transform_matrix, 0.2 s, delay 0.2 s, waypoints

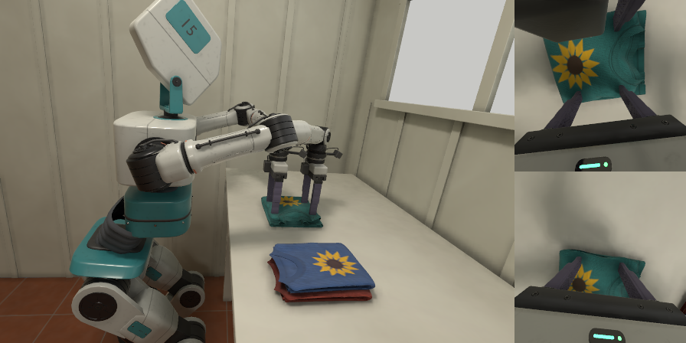R 555 -13 31, 0 0 -100, -7 -100 0, 90. L 420 -4 32, 0 0 -100, -7 -100 0, 90. Base. Camera 149 -900 434, 21 93 -29, 98 -19 9
right matrix: 0.998 -0.066 0.003 0.555 -0.066 -0.998 0.000 -0.013 0.003 -0.001 -1.000 0.031; gripper: 0.090
left matrix: 0.998 -0.069 -0.003 0.420 -0.069 -0.998 0.004 -0.004 -0.003 -0.003 -1.000 0.032; gripper: 0.090
base: 0.000 0.000 0.000

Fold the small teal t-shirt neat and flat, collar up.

right matrix: 0.998 -0.068 -0.011 0.554 -0.068 -0.998 0.004 -0.018 -0.011 -0.003 -1.000 0.031
left matrix: 0.998 -0.069 -0.002 0.419 -0.069 -0.998 0.004 -0.009 -0.003 -0.003 -1.000 0.032
